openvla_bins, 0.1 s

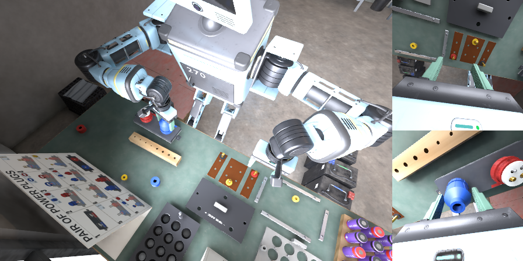R -134 -32 820, -3 53 85, -74 -58 33, 66. L 218 127 613, -4 52 85, -86 -45 24, 68. Base. Camera 754, 3 -53 -85

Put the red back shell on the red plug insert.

129 122 118 128 128 128 153 128 128 128 128 128 128 157 128 128 128
